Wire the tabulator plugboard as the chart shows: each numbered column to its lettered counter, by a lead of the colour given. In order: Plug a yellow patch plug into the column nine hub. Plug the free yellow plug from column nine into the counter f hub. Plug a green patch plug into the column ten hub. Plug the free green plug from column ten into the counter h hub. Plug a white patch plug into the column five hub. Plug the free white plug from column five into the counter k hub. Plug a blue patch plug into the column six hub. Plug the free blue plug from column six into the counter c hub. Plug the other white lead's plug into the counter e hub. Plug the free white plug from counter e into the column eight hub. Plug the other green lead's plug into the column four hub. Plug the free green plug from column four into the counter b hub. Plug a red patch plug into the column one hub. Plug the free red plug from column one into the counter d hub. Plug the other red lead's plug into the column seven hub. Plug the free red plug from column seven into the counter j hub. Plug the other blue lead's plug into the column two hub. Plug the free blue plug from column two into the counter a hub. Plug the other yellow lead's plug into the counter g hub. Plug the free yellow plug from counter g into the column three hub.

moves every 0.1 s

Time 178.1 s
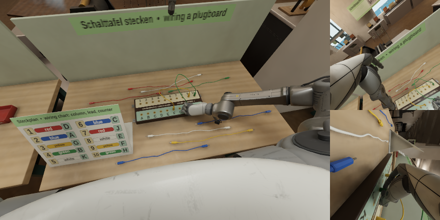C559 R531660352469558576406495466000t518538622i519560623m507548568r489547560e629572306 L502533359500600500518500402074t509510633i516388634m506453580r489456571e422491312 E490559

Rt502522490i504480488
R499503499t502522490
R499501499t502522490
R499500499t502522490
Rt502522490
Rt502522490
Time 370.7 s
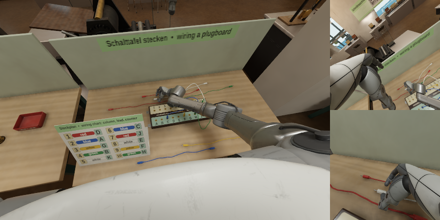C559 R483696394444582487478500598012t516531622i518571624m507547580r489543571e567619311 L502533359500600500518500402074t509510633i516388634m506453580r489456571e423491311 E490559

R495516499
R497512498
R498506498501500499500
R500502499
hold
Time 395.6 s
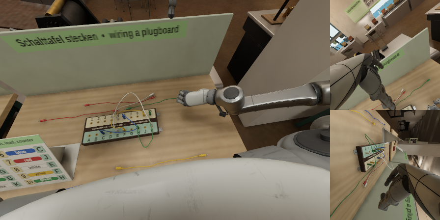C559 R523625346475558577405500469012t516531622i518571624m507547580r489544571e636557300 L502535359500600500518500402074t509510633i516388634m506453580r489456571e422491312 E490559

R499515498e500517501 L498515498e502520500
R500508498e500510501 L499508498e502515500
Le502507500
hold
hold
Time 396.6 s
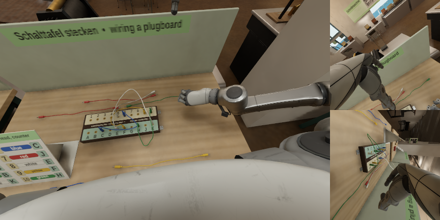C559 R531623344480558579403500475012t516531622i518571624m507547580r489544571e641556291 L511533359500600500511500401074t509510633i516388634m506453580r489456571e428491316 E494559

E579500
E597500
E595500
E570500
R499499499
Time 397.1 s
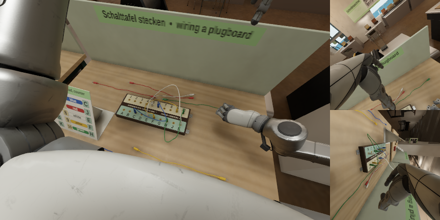C559 R573623322513558580401500516012t516531622i518571624m507547580r489544571e652557230 L560533344500600500471500404074t509510633i516388634m506453580r489456571e467491338 E517559

hold
hold
hold
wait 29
L498500499
L499503500498498499500
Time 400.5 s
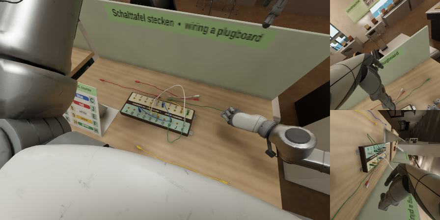C559 R576623319516558580402500519012t516531622i518571624m507547580r489544571e652557225 L564533341500600500468500405074t509510633i516388634m506453580r489456571e471491339 E519559

L501507501495494497500
L502511502492491495500e503507504
L504515502490488493500e502508504
L505519503487484492500e503512506
L506524504484480491500e504516507
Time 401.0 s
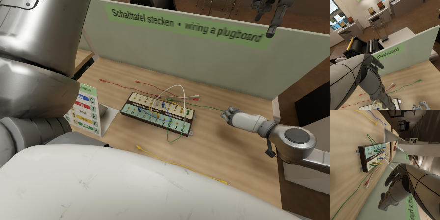C559 R576623319516558580402500519012t516531622i518571624m507547580r489544571e652557225 L567542342513598482489484402074t509510633i516388634m506453580r489456571e472496341 E519559

L506526506482476491500e504518508
L507530507481472490500e504521509
L508532509479468490500e504522509
L508535511477464490500e503525510
L507536514476460491500e503528510
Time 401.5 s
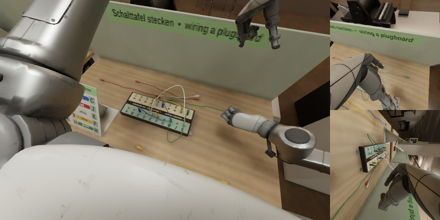C559 R576623319516558580402500519012t516531622i518571624m507547580r489544571e652557225 L574559347546581465536446424074t509510633i516388634m506453580r489456571e473506345 E519559

L506539516475456493500e503529509
L504542518474452495500e503531509
L502544520474449497500e503534509
L500546521474447499500e502533507
L497549522473445501500e501534506
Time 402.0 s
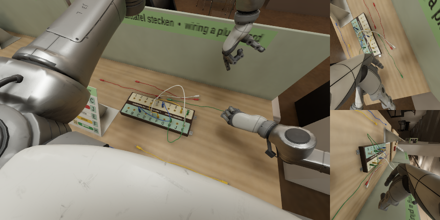C559 R576623319516558580402500519012t516531622i518571624m507547580r489544571e652556224 L577582358575565489566426511074t509510633i516388634m506453580r489456571e474522350 E519559

L494550522472444503500e502537506
L490552521472443506500e500538505
L487552520472443508500e501535503
L485552517472443509500e499536503
L485552515472444510500e499538501
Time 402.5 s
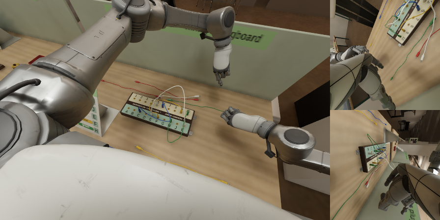C559 R576624319516559580402500519012t516531622i518571624m507547580r489544571e652558224 L571612371554580525513462592074t509510633i516388634m506453580r489456571e473541352 E519559

L484550513472446511500e499536499
L483548511473448512500e498535498
L484543510474450512500e499531497
L485542508475452511500e497531496
L486538507477455510500e496529496
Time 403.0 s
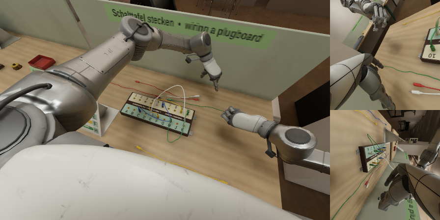C559 R576623319516558580402500519012t516531622i518571624m507547580r489544571e652556224 L562637376513599511432500573074t509510633i516388634m506453580r489456571e471557351 E519559

L486535507478459509500e496528495
L488531506479463508500e498525494
L490528506482466507500
L491523505484470506500
L491519505486474505500
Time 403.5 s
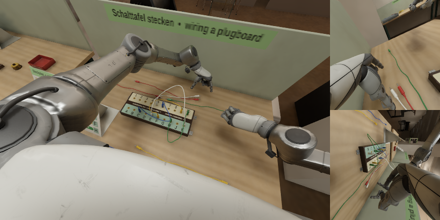C559 R576623319516558580402500519012t516531622i518571624m507547580r489544571e652557224 L557652379501598478401504515074t509510633i516388634m506453580r489456571e469569349 E519559

L492516504489479504500
L494513503492483503500
L495509502494488502500
L497505502496492501500
L498502500498496501500
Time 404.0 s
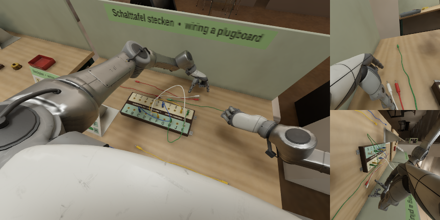C559 R576623319516558580402500519012t516531622i518571624m507547580r489544571e652557224 L555658380503594466400500490074t509510633i516388634m506453580r489456571e468574348 E519559

hold
hold
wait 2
L498498498
L498497497
L498497498
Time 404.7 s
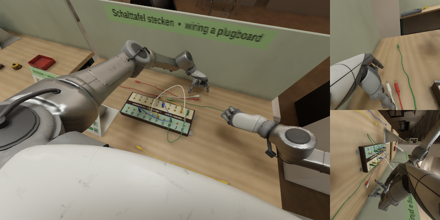C559 R576623319516558580402500519012t516531622i518571624m507547580r489544571e652557224 L555658380503594466400500490074t509510633i516388634m506453580r489456571e467574348 E519559

hold
hold
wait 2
L499499498500500499500t501495501i500508502
Lt501492501i500512502
Lt502490501i500513501
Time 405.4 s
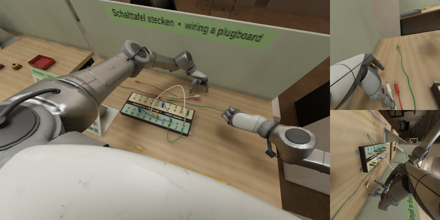C559 R576623319516558580402500519012t516531622i518571624m507547580r489544571e652557224 L555658380504594466400500490062t510503634i516398636m506453580r489456571e467574348 E519559

Lt502490500i500511499
Lt502491499i500509495
Lt502491496i500509492
Lt502491493i500509490
Lt502491491i500509493
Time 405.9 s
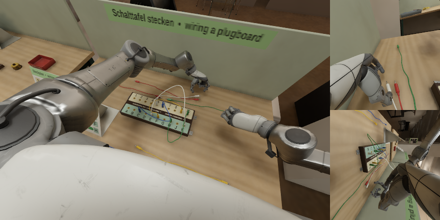C559 R576623319516558580402500519012t516531622i518571624m507547580r489544571e652557224 L555658380504594466400500490036t513487629i517416626m506453580r489456571e467574348 E519559

Lt502491492i500509496
L499505497t502490495i501510499
L499512494t501492498i501510500
L499517492t501494499i501510500
L499517493t501496500i501505500
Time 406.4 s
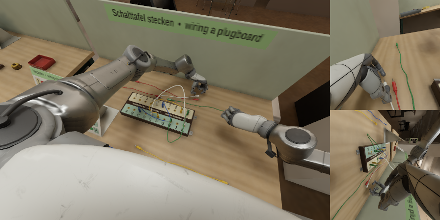C559 R576623319516558580402500519012t516531622i518571624m507547580r489544571e652557224 L555663378504594466400500490017t516475622i518431624m507453580r489456571e468577347 E519559

L499518493t501496500i501505500
L499518495t501494500i501505500
L499514496t501492500i500504500
L498509498t501495500
L498504502t501495500
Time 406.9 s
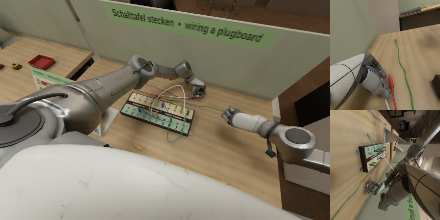C559 R576623319516558580402500519012t516531622i518571624m507547580r489544571e652557224 L555671377504594466400500490006t517466622i519435624m507453580r489456571e471585343 E519559

L497501507t500499500i500502499
L494503510499499501500t500496499i501506498m500500499r500500499e521513485
L495501510500500501500t500499500i500501500m500499500r499500500e525515481
L497495506t500499500i500501500e513506491
L500489497t500497499i500502499m500500499r500500499e493491508
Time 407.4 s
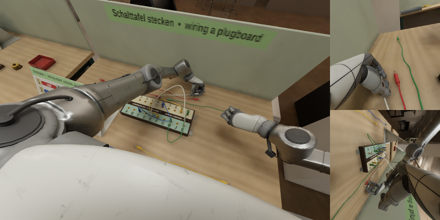C559 R576623319516558580402500519012t516531622i518571624m507547580r489544571e652557224 L554672381503594465400499490002t518463622i519438623m507453580r489456571e479590337 E519559

L500480495t500498500i500502499m500500499e481476520
L500472494501500499500t499503500i499496500m500501500r501500500e478471522
L499471495t499508501i499490501m500500502r500500501e483473517
L499475496t499508501i499490501
L498484497
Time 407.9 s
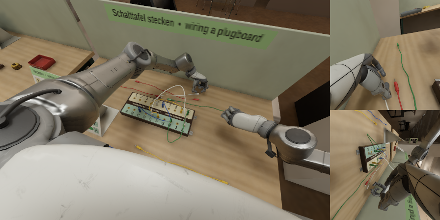C559 R576623319516558580402500519012t516531622i518571624m507547580r489544571e652557224 L555659380503594467400500490011t517469622i518429623m507453580r489456571e469575348 E519559

L498492499
L498498499t500501500
Lt500501500
hold
hold
R509495496496499501500 L494486503
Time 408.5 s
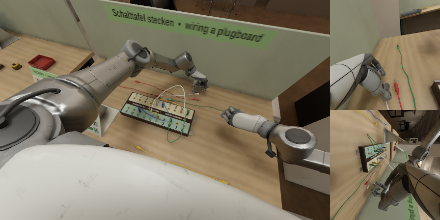C559 R576623319515559579402500519012t516531622i518571624m507547580r489544572e653555223 L555658379503594466400500490014t516470622i518428624m507453580r489456571e467572349 E519559

R521491492491498502500 L487475508
R532486487489497502500 L474472513
R540483484490497501500 L460479515499499500500
R546482483490497501500 L449487517498491499500
R549481481490498501500 L446495517497482499500
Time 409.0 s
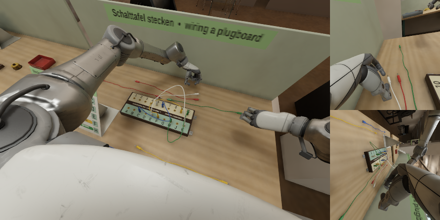C559 R594616312510572569401500514012t516531622i518571624m507547580r489544572e652541209 L539648387506594466401500485014t516470622i518428624m507453580r489456571e451564354 E519559

R550480480490498501500 L453499513495475499500
R550479478490498501500 L465499508494472498500
R550479477489498501500 L476501503495470497500
R550479476489497501500 L485500500496470497500
R549478476489497501500 L493501497496470497500
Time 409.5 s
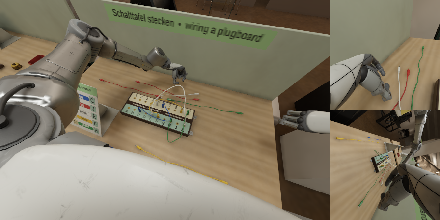C559 R620606300505584554400500509012t516531622i518571624m507547580r489544572e648524197 L524648391527590466422500438014t516470622i518428624m507453580r489456571e427559353 E519559

R546476476488497501500 L501502494496469496500
R536471479485497500500 L509504491497469495500
R521466484483496500500 L517505489498470495500
R497468494483496500500 L526507486498471495500
R478474504485497500500 L533509484498471495500e523531498
